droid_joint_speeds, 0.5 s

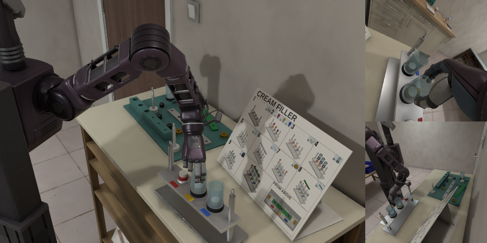R joints 0 130 -50 121 96 -68 161, 162 -506 157, -1 0 -100, -87 -50 1, 40, tips 11 11 104, 20 64 106, 5 63 105, -8 35 48, -18 34 44. Torso joints 704. Base. Camera -636 -857 862, 76 38 -52, 44 -90 -1

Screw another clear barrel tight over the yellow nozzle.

[-0.29, 0.07, 0.05, -0.24, 0.55, 0.08, 0.08, 0.41, -0.009, -0.048, 0.006, 0.002, 0.026, 0.003, 0.000, 0.023, 0.006, 0.000, 0.000, -0.002, -0.001, 0.000, 0.000, 0.000, 0.000, 0.000, 0.000]
